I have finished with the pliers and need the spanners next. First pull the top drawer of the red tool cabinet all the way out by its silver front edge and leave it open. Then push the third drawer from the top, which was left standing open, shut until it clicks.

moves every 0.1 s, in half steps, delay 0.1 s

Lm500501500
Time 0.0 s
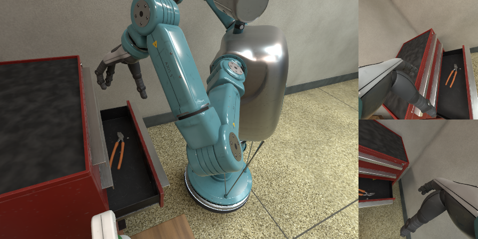C542 R483565466500600500407500537096t515488623i521606624m504606625e535528524 L468572357500600500593500463096t515512623i521394624m504394625e524574309

L493504496497502505500t500494501i500506501m500506500
L479510493492506515500t500489501i500511501m500512500
Re500500500 L468514488489508522500t500488501i500512501m500512500e515518497
L460516487487510528500t500488500i500512500m500512500e520524494
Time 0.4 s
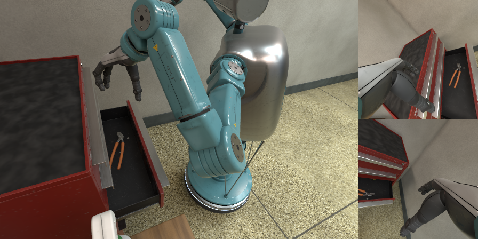C542 R483565466500600500407500537096t515488623i521606624m504606625e535528524 L464574355491599496591507460081t515502624i521405626m504405625e526576309

L456518488486512532500t500488500i500511500m500512500
L455516490486512534500t500488500i500510500m500512500
L457512492486512536500t500488500i500511500m500512500
L460510495486512534500t500495500i500503500m500501500
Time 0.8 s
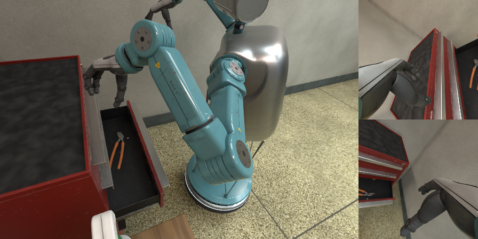C542 R483565466500600500407500537096t515488623i521606624m504606625e535528524 L453577353466593487584523450052t515487625i521419626m504420625e531581308

L462508495488512534500t501483498i500511499m500505499
L464508498490512535500t500499500i500503500m500503500
L467506501490514535500t500494499i500506499m500505499
L470504503488514534500t499505500i500498500m500501500
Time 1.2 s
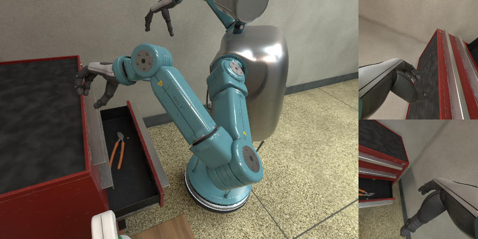C542 R483565466500600500407500537096t515488623i521606624m504606625e535528524 L445578352443580484571538440039t516479624i521426625m504424625e537585308

L474504506490514535500
L477504509492514535500t500504501
L479504510492514535500e528514502
L483502512492514535500i500499500e524516504
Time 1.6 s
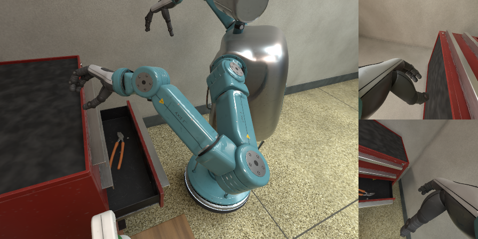C542 R483565466500600500407500537096t515488623i521606624m504606625e535528524 L439578354423562485553549431043t515483624i521424625m504424625e543589309

L488504516494514536500e523524505
L492504517496514536500
L498504518496516534500
L502508519498516534500
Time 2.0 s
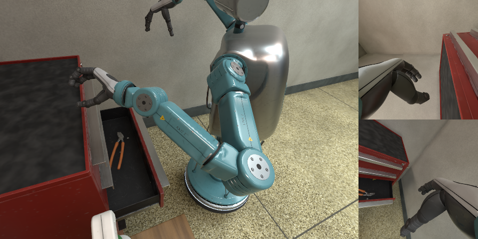C542 R483565466500600500407500537096t515488623i521606624m504606625e535527524 L436578357410542491534557425044t515483625i521424625m504424625e546593310

L506510520501516533500
L510510521501518533500
L516514520502520533500
L520518521505520532500e506494499
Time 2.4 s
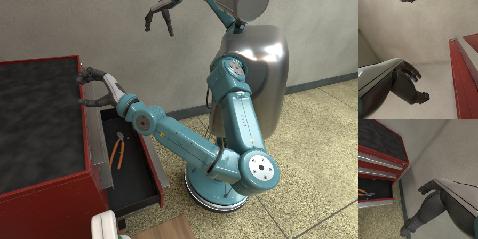C542 R483565466500600500407500537096t515488623i521606624m504606625e535528524 L438579362402518503509562422044t515483625i521424625m504424625e550595310

L524520520509520531500
L529522517512522529500
L536526513514522528500
L541530510519524525500
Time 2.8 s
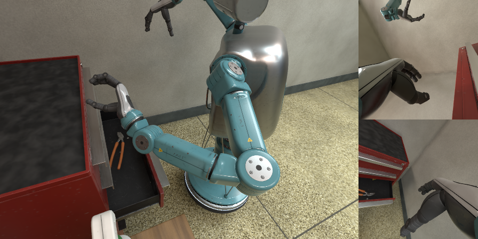C542 R483565466500600500407500537096t515488623i521606624m504606625e535528524 L445584366402492520480567428044t515483625i521424625m504424625e551595311

L540532505522524520500
L537534500525524516500
L534534496528522513500
L531534491531520507500e485518505
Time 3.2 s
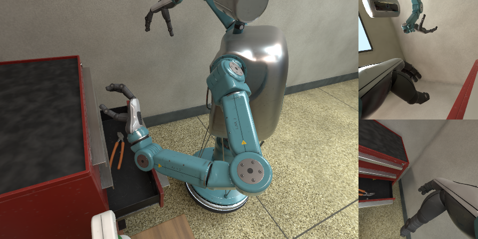C542 R483565466500600500407500537096t515488623i521606624m504606625e535528524 L452589367408477532462574444044t515483625i521424625m504424625e550598311

L526532486534516502500e488518506
L519532480535514498500e492524508
L513534478534510494500
L505534477535506490500
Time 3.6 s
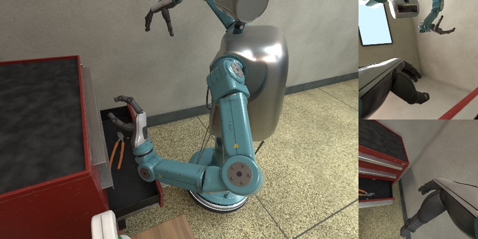C542 R483565466500600500407500537096t515488623i521606624m504606625e535528524 L458597363412467535457586472044t515483625i521424625m504424625e548604313

L500536475534502487500
L494538474532496485500
L490540473531488483500
L487540474529484482500
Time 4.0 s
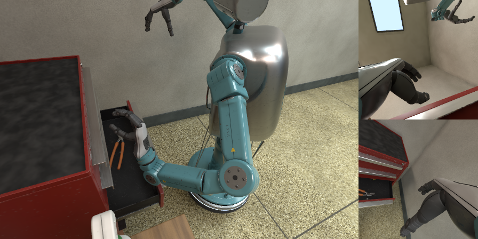C542 R483565466500600500407500537096t515488623i521606624m504606625e535528524 L457605357408469525467594493044t515483625i521424625m504424625e550612318

L489536477523484483500
L492528482515486487500
L494516490508490492500
L497506495
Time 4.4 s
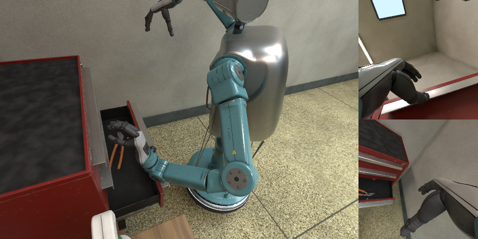C542 R483565466500600500407500537096t515488623i521606624m504606625e535528524 L455612353404476512476597503044t515483625i521424625m504424625e553618322

L500502500
hold
Lt500498499
L485504494t500494499i500505500m500504500e484500498
L460512487t500495500e463508502
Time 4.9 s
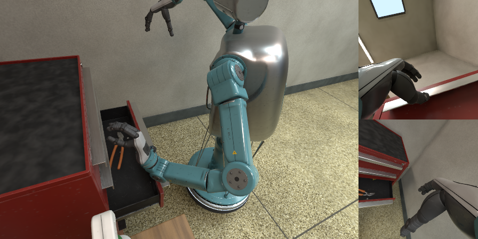C542 R483565466500600500407500537096t515488623i521606624m504606625e535528524 L454612353404476511476597503042t515481624i521424625m504424625e552618322

L451512482t500496500i500505500m500504500e458512505
L459504484t500497500i500505500m500504500e469508503
L474496490t500497500i500505500m500504500e482502500
L487492495t500497500i500505500m500504500e490498498
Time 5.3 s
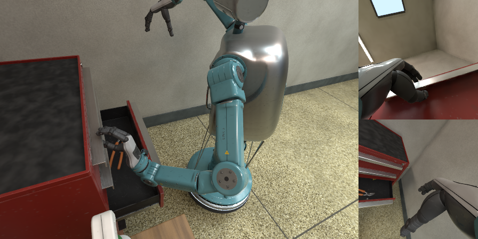C542 R483565466500600500407500537096t515488623i521606624m504606625e535528524 L446614350404476511476597503032t515477624i521430625m504429625e546620322

L495492497t500497500i500505500m500504500e497496497
L498492500t500496500i500505500m500504500e500496498
L500492500i500505500m500504500e500496498
Lt500496500i500505500m500504500
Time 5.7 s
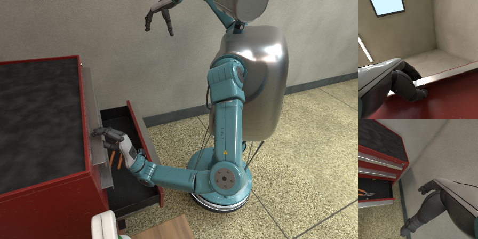C542 R483565466500600500407500537096t515488623i521606624m504606625e535528524 L444612349404476511476597503022t516473624i521436625m504434625e544619322

Lt499496500i500505500m500504500
Lt499496500i500505500m500504500
Lt500496500i500505500m500504500
Lt500496500i500501500m500504500
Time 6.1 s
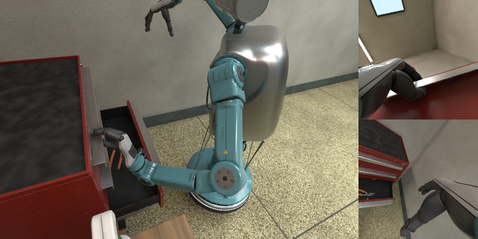C542 R483565466500600500407500537096t515488623i521606624m504606625e535528524 L444612349404476511476597503012t515468624i521442626m504439625e545619322

Lt500501500i500500499m500504500
Lt500499500i500502499m500499500
Lt502485495i499513496m500504498
Lt503471489i498521492m500508496
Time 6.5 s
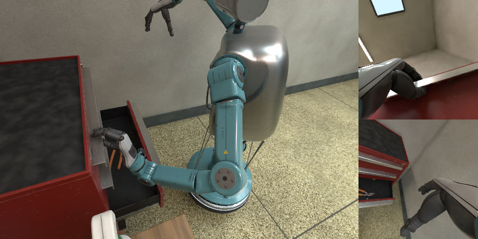C542 R483565466500600500407500537096t515488623i521606624m504606625e535528524 L444612349404476511476597503010t515468624i521443626m504442625e545619322

Lt505465483i498526488m500512494
L508500502t505468484i500526487
L519500505t505470485i502527486m501512494
L536500514t505472486
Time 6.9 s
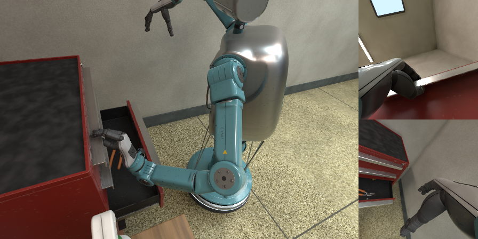C542 R483565466500600500407500537096t515488623i521606624m504606625e535528524 L444612349404475511475597503003t514461622i520444626m503443625e544619322

L552500522500500498500t505471486
L575500532t505469485i499525487m501511495
L588500537
L595500541499504496500e569474496
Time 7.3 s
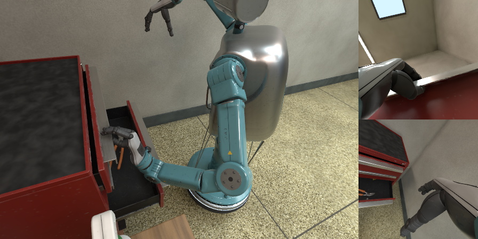C542 R483565466500600500407500537096t515488623i521606624m504606625e535528524 L455612354404474511474597503003t515462622i520444626m505443625e555618323

L599500542499506496500e567468495
L603500543499510498500e564464497
L603500543500512498500e560464498
L603500543500514498500
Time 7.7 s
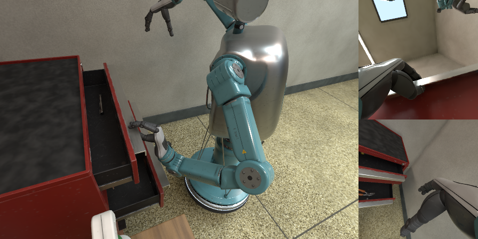C542 R483565466500600500407500537096t515488623i521606624m504606625e535528524 L472612361404474514474597504003t515461622i520444626m505443625e564614322

L601500542499516498500
L603500543499516498500
L603500543499516498500
L603500543499516498500
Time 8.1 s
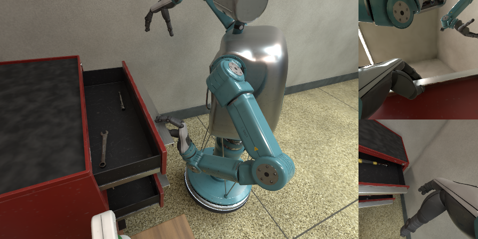C542 R483565466500600500407500537096t515488623i521606624m504606625e535528524 L493612370406473523474596506002t515461622i520444626m505443625e575608323

L601500542499516496500t503472487i499526487m500512494e534462504
L598500539499514496500
L596500539499512498500
L582502536499508498500
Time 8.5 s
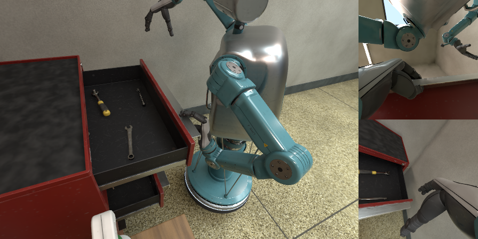C542 R483565466500600500407500537096t515488623i521606624m504606625e535528524 L514611379409473532475596509000t513458621i521444626m505443624e583601325

L567502528
L549502520499504496500t507476488
L534502514
L521502509
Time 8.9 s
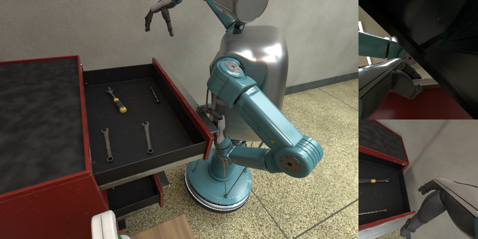C542 R483565466500600500407500537096t515488623i521606624m504606625e535528524 L528611386411472536474596510000t513458621i521445626m505444624e590598328

L515502506
Lt507474487m500510495
hold
hold
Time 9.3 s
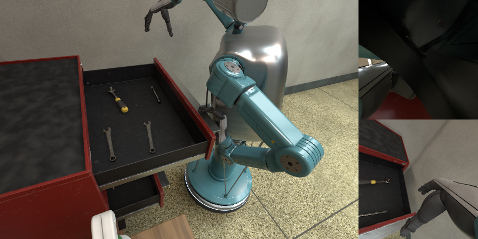C542 R483565466500600500407500537096t515488623i521606624m504606625e535528524 L529611386411472536474596511000t512458621i521445626m504444624e590598329

Lt507475487i498523488
Lt503488495i499512495m500505498
Lt501500500i500499500m501500500
Lt500501500m500499500
Lt502500500i500499500m500498500
Lt502499499i500499499m500498499
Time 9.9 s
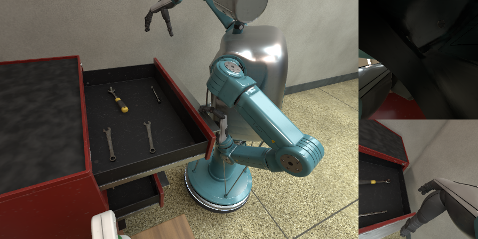C542 R483565466500600500407500537096t515488623i521606624m504606625e535528524 L531612387411473537475596510006t509463622i521442626m504441625e591597329

Lt502500499i500498499m500498499
Lt504509501i500488499m500491500
Lt506519502i500481499m500486501
Lt507525502m500485501
